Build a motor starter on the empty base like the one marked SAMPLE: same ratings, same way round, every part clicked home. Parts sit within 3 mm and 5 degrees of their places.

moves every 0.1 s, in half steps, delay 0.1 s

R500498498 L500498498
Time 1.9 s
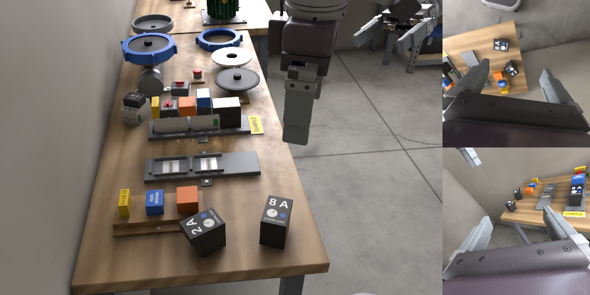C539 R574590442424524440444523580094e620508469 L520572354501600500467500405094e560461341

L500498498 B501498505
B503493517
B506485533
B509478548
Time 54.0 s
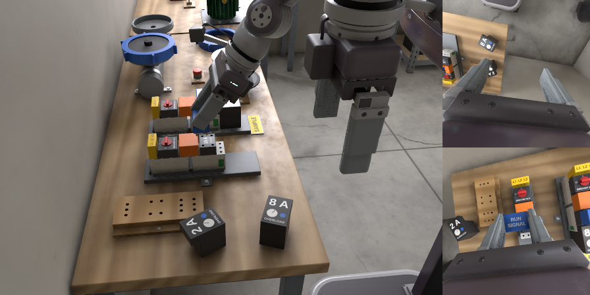C539 R484613417443582495492500600043e556509431 L529572342501600500507500400094e570460346

R508530510e486514499
R504522502e488512498
Re496504498
hold
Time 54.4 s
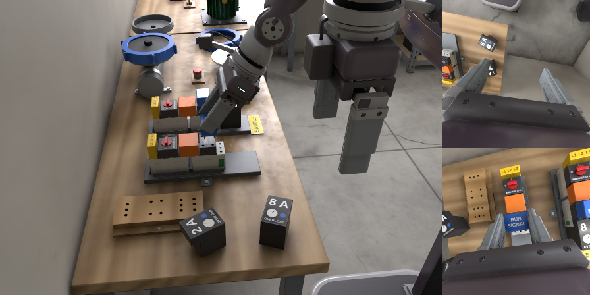C539 R486619419443582495492500600043e554511431 L528572341501600500507500400094e570461346

hold
hold
hold
R496506498
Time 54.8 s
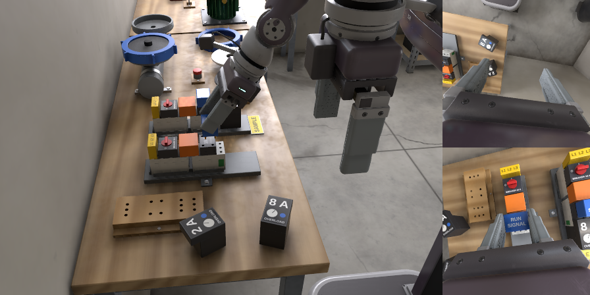C539 R486618419443582495492500600043e554511431 L528572341501600500507500400094e570461346

R492516498
R494520498
R498518500
R500516500
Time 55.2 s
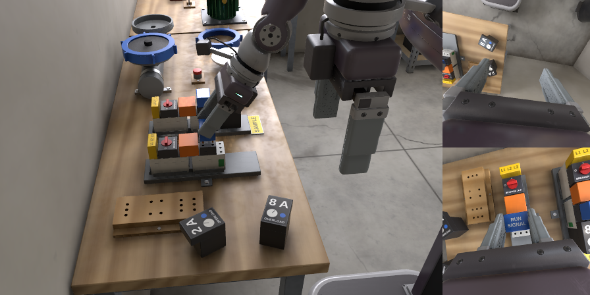C539 R484622418443582495492500600043e552515431 L528572341501600500507500400094e570461346

R502514502e488512496
R502508502
R502504502
hold
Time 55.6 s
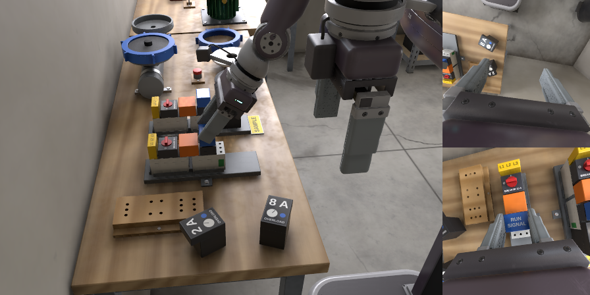C539 R484624418443582495492501600043e551516431 L529572341501600500507500400094e570460346

hold
R502512502
R502520502
R502526502e482514493 Le502500500
R502530502
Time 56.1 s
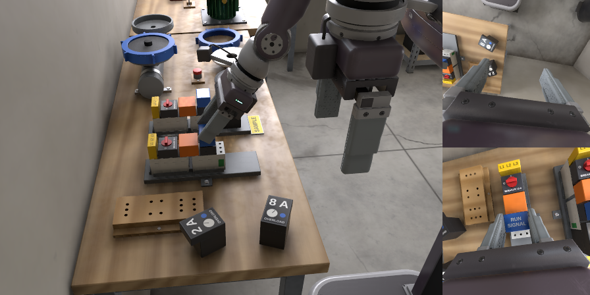C539 R485624418442581495492501600043e550517430 L529572341500600500507500400094e570460346

hold
hold
R502518502
R502508502
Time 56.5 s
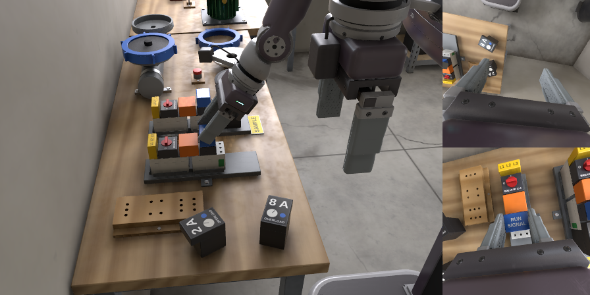C539 R485624418441581495492500600043e549516430 L529572341500600500507500400094e570460346

R502500502
R502494502
R502492502
hold
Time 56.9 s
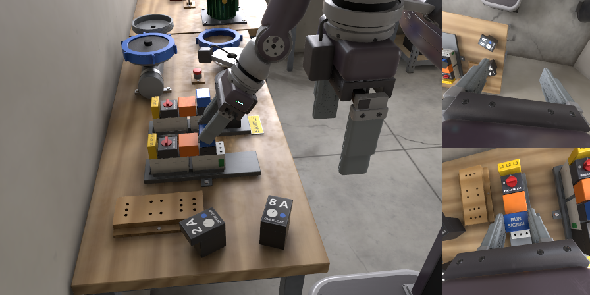C539 R485624418442581495492500600043e550516430 L528572341501600500507500400094e570460346

hold
R502492502500500498522
hold
R502492502
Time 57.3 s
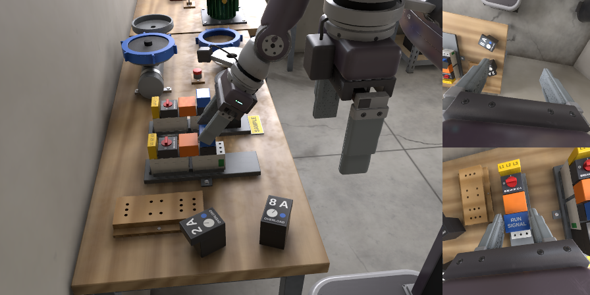C539 R484623418442581495492500600065e550515430 L528572341501600500507500400094e570460346

hold
R502492500 L500504502500498498500
R502476502 L500512506502492496500
R502454508500500498500 L499524514504484494500
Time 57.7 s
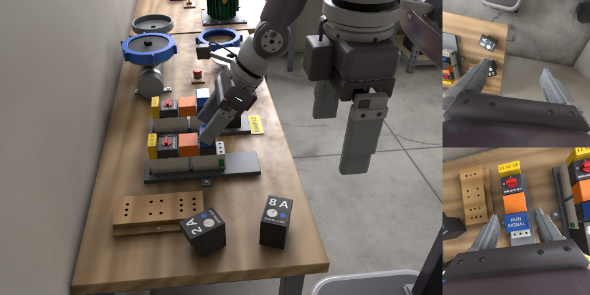C539 R485621418443582495492500600065e550513430 L528573342502600501510500400094e568461346

R501432522500500496500 L497536520508476492500
R500426540500500488500 L495546524508472490500
R499428562503500478500 L493552526510468488500
R501442580503500474500 L493552528511468486500
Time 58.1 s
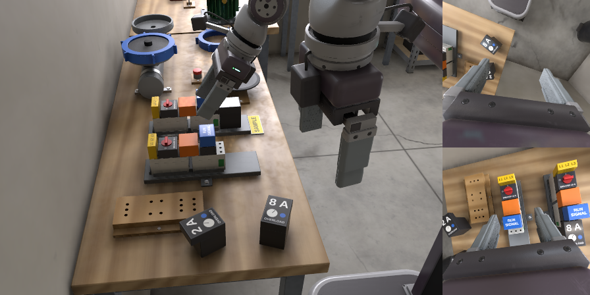C539 R484607426450586496492500600065e550498435 L527583346509599508529505404094e559468346

R500460594501500476500 L493552530511468486500
R498474598e486470553 L493550528510468488476
R494482594500500506500 L495546526510470490500
R494484586499500518500 L497544524508472490500
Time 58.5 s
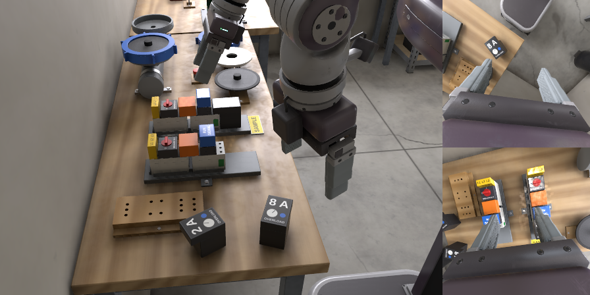C539 R483601445457590496492501600065e550493446 L524594352516597518551507414070e549477345

R497486576499500522500 L499540522508474490500
R493488566499500522500e541534526 L497538520508474492500
R492492556499502518500e515514523 L493540522508474492500e484522497
R492494546502502512500e503504520 L489548524510470488500e462548494
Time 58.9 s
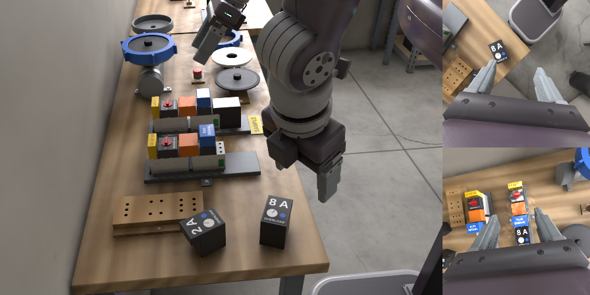C539 R482599459445583495492501600065e560500452 L524602357518595526567508426070e542485345

R495494532502500506500 L489552526511468486500e458554492
R499494514 L491552528510468488500e464554493
L493552528510468488500
L493550528510466488500
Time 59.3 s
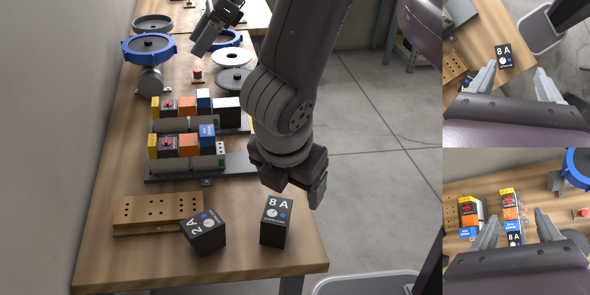C539 R481598463443582496492500600065e560500454 L521613363520591537582505444070e534497344

L493550526510466488500
L491546524510468490500
L491538520508474490500
L495526514506482494500
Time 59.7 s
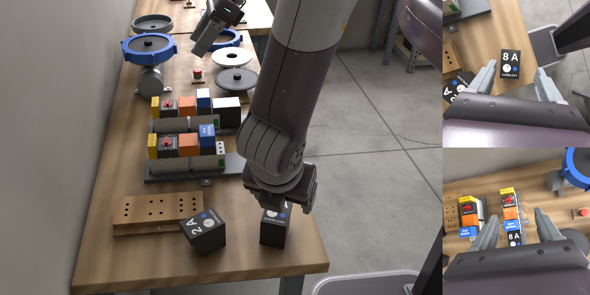C539 R481598463443582496492500600065e560500453 L519623368518586548593500463070e530509343

L498516508504488498500
hold
L502500500
hold
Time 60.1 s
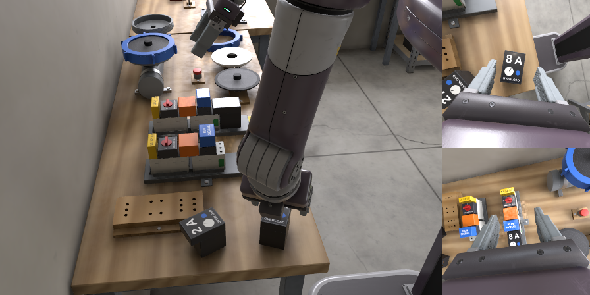C539 R481598463443582496492500600065e560500453 L518625369517585550595500468070e530511342

hold
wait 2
R504498498 L502496500
hold
hold
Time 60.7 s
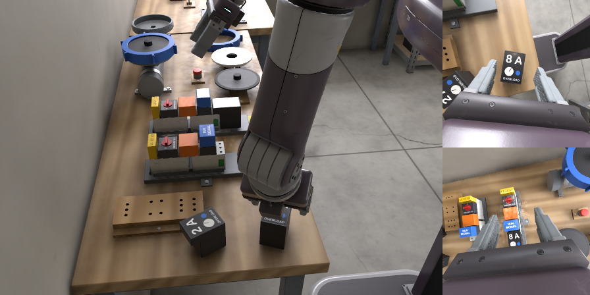C539 R481598463443582496492500600065e561500453 L518625369517585550595500468070e530511342

hold
L504508508
L505520518
L507534530
L509546534
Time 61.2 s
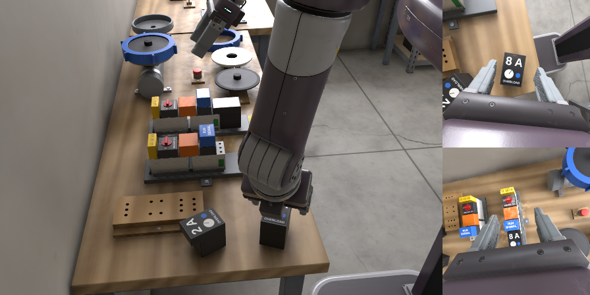C539 R481598463443582496492500600065e561500453 L518628372517585550595500468070e529515345

L509550526500498500500
L507546516
L504534506
R502498498 L502524500
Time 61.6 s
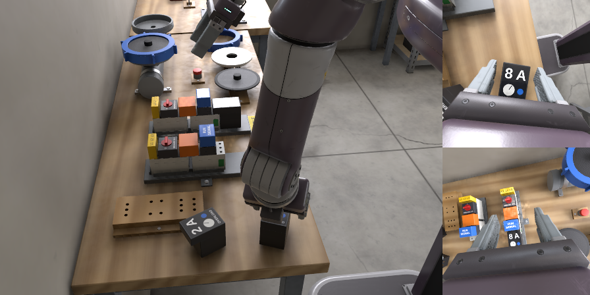C539 R481598463443582496492500600065e561500453 L520638377517585550595500469070e528524348

L500512498
hold
hold
hold
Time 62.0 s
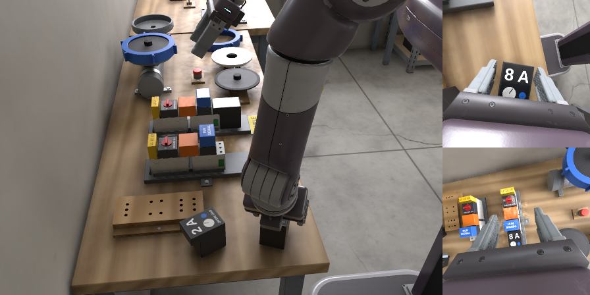C539 R481598463443582496492500600065e561500453 L519641377516585550595500469070e528525348

L502500500500500500460
L502500500500500500460
L502498500500500500460
L502498500500500500490
L502488500500500500490
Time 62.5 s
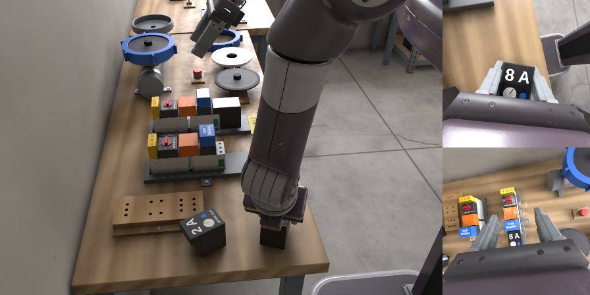C539 R481598463443582496492500600065e561500453 L519641377517585550595500469049e528526348

L500474502500498500490
L494466504496492502500
L486466507490484504500
L480470511486476503500
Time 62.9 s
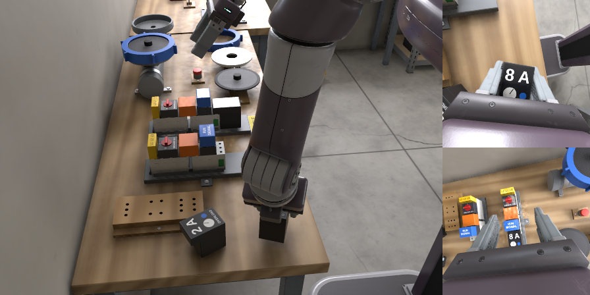C539 R481598463443582496492500600065e561500453 L518635378513587548597500475049e529519350

L473478517488470504500
L469484521492466502500
L469486523496464500500
L471488523498462500500
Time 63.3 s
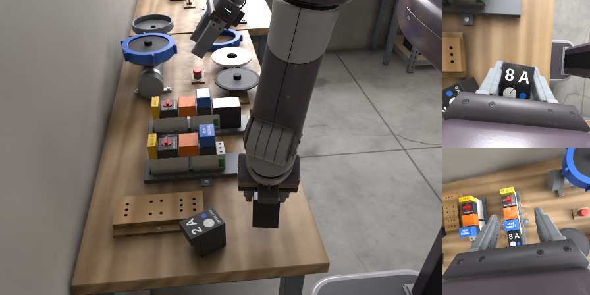C539 R481598463443582496492500600065e561500453 L511632382501590544600499498049e530514355

L471488525500460502500
L473488525500462502500
L475488525500462500500
L475488525500462500500
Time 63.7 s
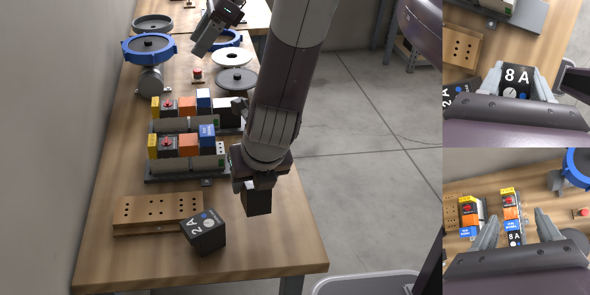C539 R481598463443582496492500600065e561500453 L505630387489590542596500527049e532512360

L477488525500462502500
L481488525500462502500
L483488527500462500500
L485488527500462500500
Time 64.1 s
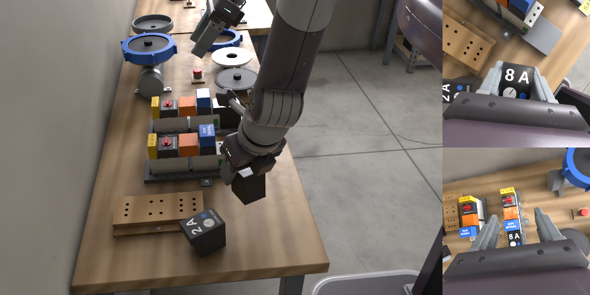C539 R481598463443582496492500600065e561500453 L500628393478590537585500552049e535511366

L487488527500462502500
L491488528500462500500
L493488528500462500500
L495488528500462500500
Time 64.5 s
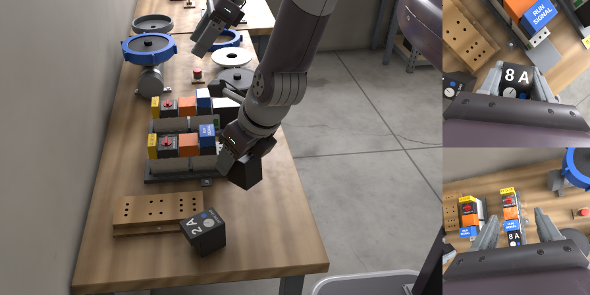C539 R481598463443582496492500600065e561500453 L497626399468590530568500574049e541511373

L497488530500462502500
L499488530500462500500
L503488532500462500500
Re498498500 L505486532500462500500e578548501
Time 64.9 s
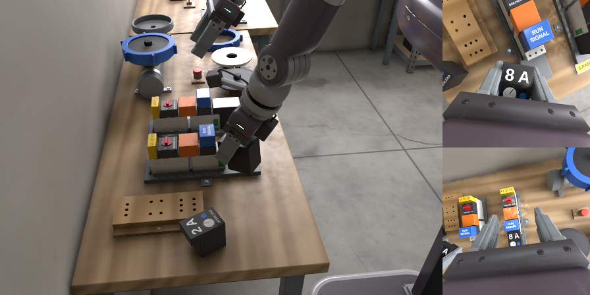C539 R481598463443582496492500600065e560500453 L496625406461590520545500589049e553516376

L509486530500460502500
L507488530500460502500e527520523
L507488532500462502500
L507492530500464504500
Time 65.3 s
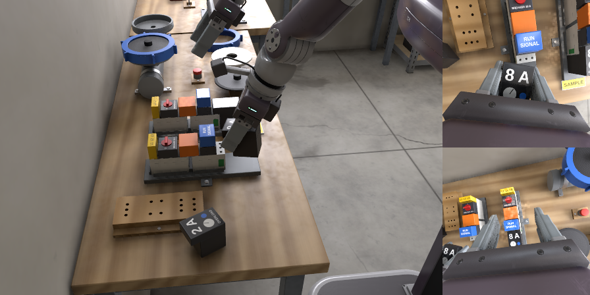C539 R481598463443582496492500600065e560500453 L498622413457590508519500598049e562521380

L507498526502466510500e515522525
L505500522501472514500
L505506518501476514500
L504516512502484512500e505526522
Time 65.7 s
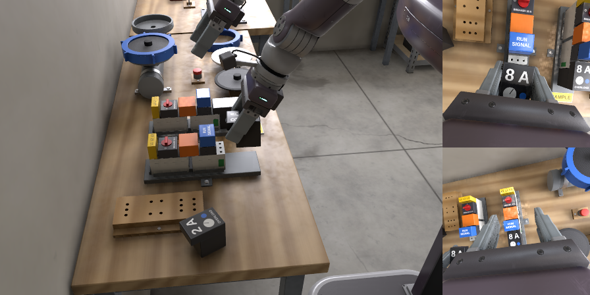C539 R481598463443582496492500600065e560500453 L498623418449586498497500600049e566527384

L502526506500492506500e493518522
L502524502e491514514
hold
hold
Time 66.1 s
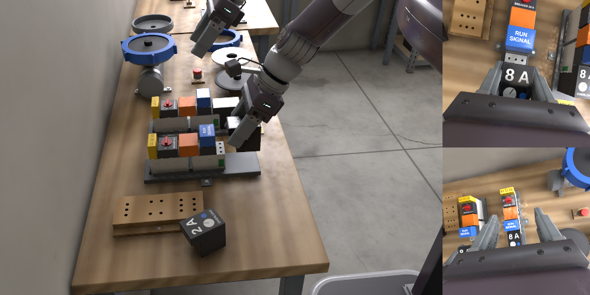C539 R481599463443582496492500600065e560500453 L498628419447585496494500600049e565530387

hold
hold
L502498498
L500500498500498500500
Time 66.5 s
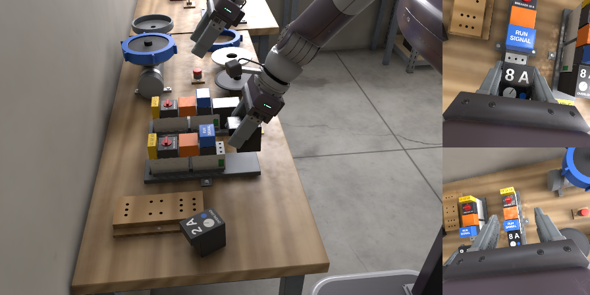C539 R481598463443582496492500600065e560500453 L499627419447585496494500600049e565530387

L488504494
L474510491500498500500
L474520493
L482530495
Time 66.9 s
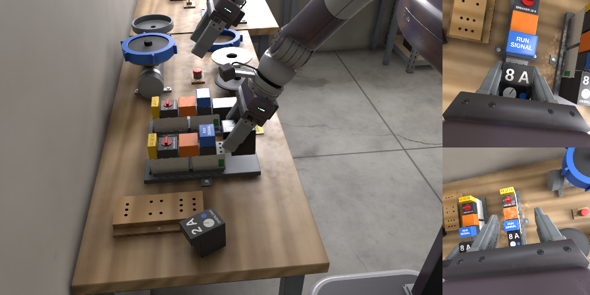C539 R481598463443582496492500600065e560500453 L494630418448585495492501600049e562533388

Re500498500 L492530498e486524507
L500528498
L504524498
L502520498
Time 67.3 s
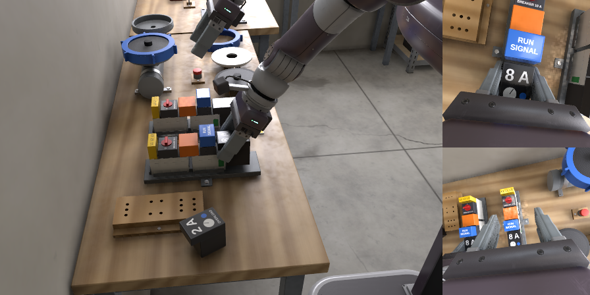C539 R481598463443582496492500600065e560500453 L493637418447585495492501600049e560538389

L502510498
hold
L504504496
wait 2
L504512496
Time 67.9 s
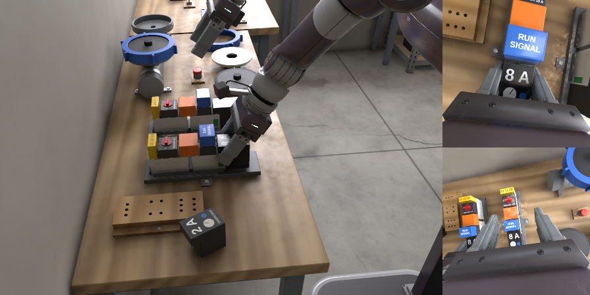C539 R481598463443582496492500600065e560500453 L493638418447585496492500600049e560539389

L504518496
L504524496e492512508
Re500498500 L504528496e490514508
L504530496e494514506
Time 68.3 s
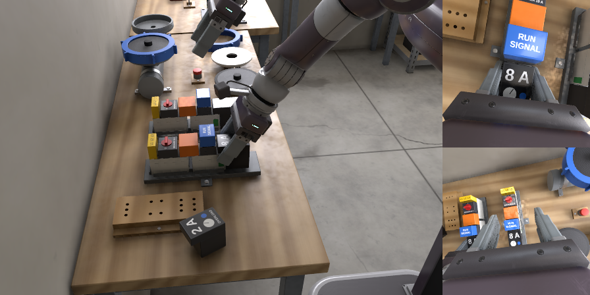C539 R482598463443582496492500600065e560500453 L493638418446584496492500600049e559539390

L504528496
L504518496
L504508496
L504498496
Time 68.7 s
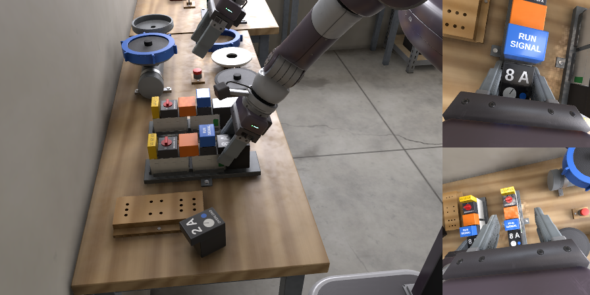C539 R482598463443582496492500600065e560500453 L493638418447585496493500600049e559538390

L504492496
L504490498
hold
hold
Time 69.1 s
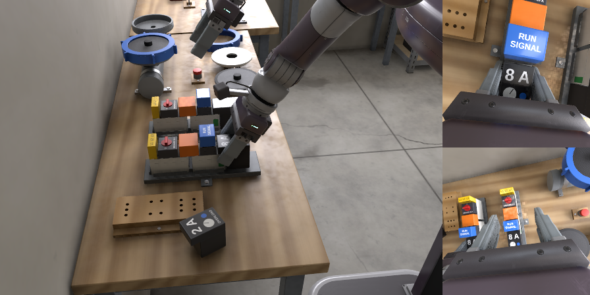C539 R481599463443582496492500600065e560500453 L493638418447585496493500600049e559538390

hold
L504490498498500500521
hold
L504494496
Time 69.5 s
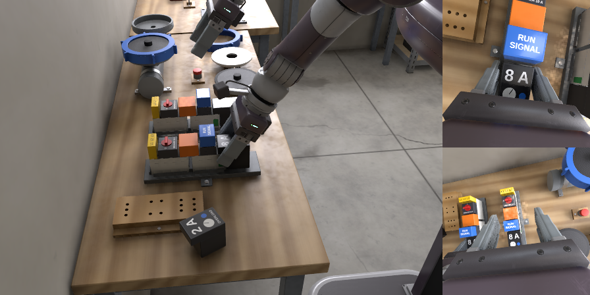C539 R481598463443582496492500600065e560499453 L493637418447585496493500600070e559537390

hold
L502500496
L504484498
L508464498
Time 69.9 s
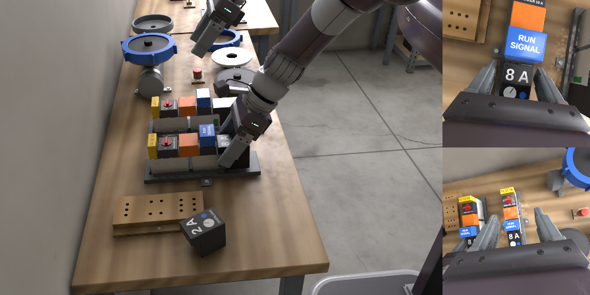C539 R481598463443582496492500600065e560500453 L493636418447585496493501600070e559536390

L518440499
L528420501
L534408501
L536406499
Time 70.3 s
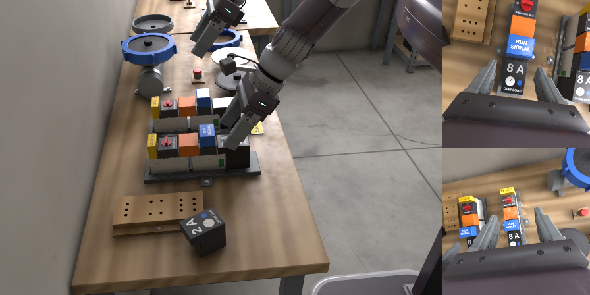C539 R481598463443582496492500600065e560500453 L498621418447585496493500600070e563522388

L538410502
L536418499
L526438499
L518458499
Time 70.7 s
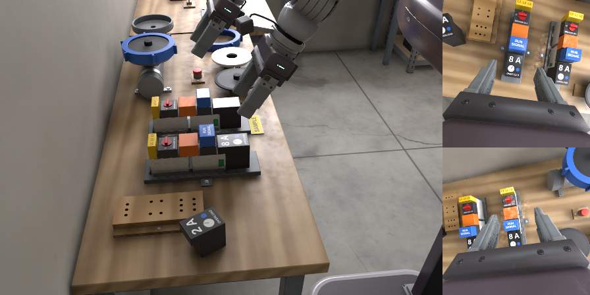C539 R481598463443582496492500600065e560500453 L504604419447585496493500600070e569507386

L510480498
hold
L502498498
hold
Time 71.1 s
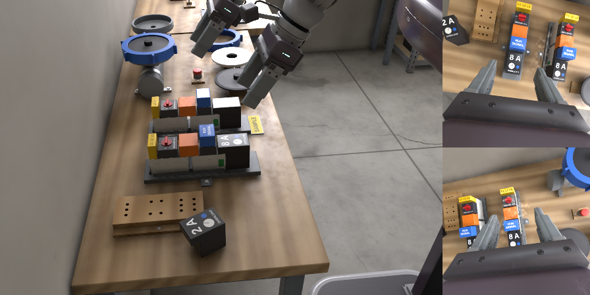C539 R481598463443582496492500600065e560500453 L505602419447585496493501600070e570505385

hold
hold
hold
hold
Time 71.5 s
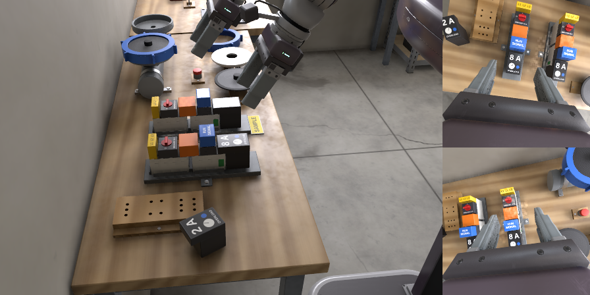C539 R481598463443582496492500600065e560500453 L505602419447585495493501600070e570505385

hold
hold
hold
hold
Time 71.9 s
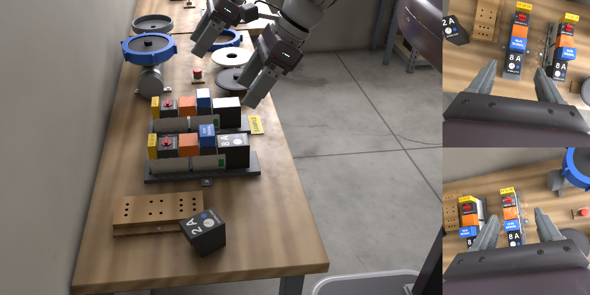C539 R481598463443582496492500600065e560500453 L505602419447585495493501600070e570505385

done
